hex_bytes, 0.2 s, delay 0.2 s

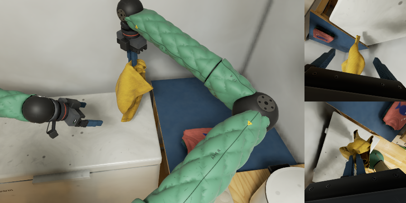R -63 555 739, 0 100 0, 76 0 -65, 7. L -219 680 574, 57 66 49, -66 1 75, 110. Camera 945, 2 73 69, 100 -3 0

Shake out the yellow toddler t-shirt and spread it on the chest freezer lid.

806801803800800800F3D8017FF808800800800000
